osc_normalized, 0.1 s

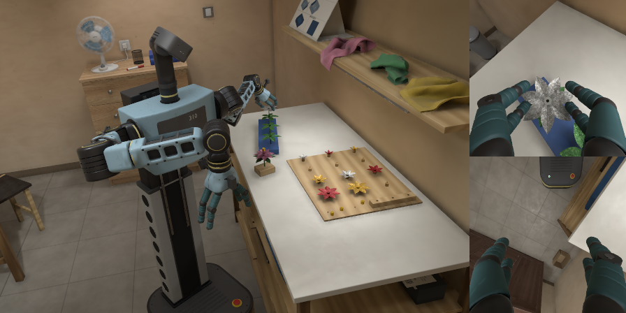R 503 -139 327, 0 0 -100, 0 100 0, 112, tips 19 -66 131, 19 66 131, -19 66 131, -19 -66 131. L -269 777 142, -8 60 -80, 99 13 0, 51, tips 19 34 131, 19 -34 131, -19 -36 131, -19 36 131. Base. Camera 1199 -626 956, -69 53 -48, 64 76 -8

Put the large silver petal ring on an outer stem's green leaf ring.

[0.000, 0.000, 0.000, 0.000, 0.000, 0.000, -1.00, 0.000, 0.000, 0.000, 0.000, 0.000, 0.000, 0.000, 0.000, 0.000, 0.000, 0.000, 0.000, 0.002, 0.000, -0.012, 0.000, 0.000, 0.000, 0.08, 0.000, 0.000, 0.000, 0.000, 0.000, 0.000, 0.000, 0.000, 0.000, 0.000, 0.000, 0.000, 0.000, 0.000, 0.000]
